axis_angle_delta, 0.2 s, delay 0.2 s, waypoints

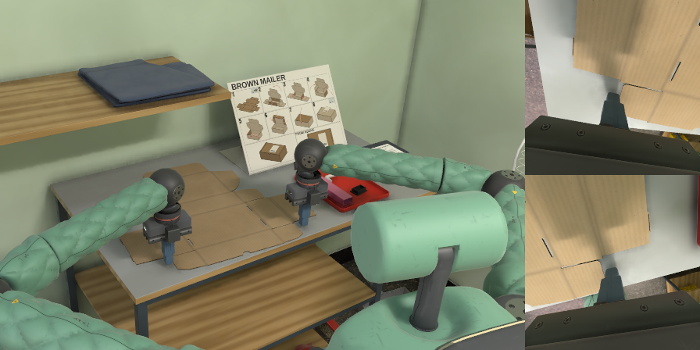R 798 -175 22, 1 1 -100, 13 -99 -1, 0. L 744 227 23, 0 0 -100, 13 -99 0, 0. Base. Camera -506 529 972, 80 -35 -48, -37 -93 5

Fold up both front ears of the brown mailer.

right position: 0.0 -0.2 -0.3; rotation: -0.53 0.83 0.16 0.2
left position: 0.0 0.2 -0.3; rotation: 0.18 0.98 -0.08 0.3
base: 0.0 0.0 0.0
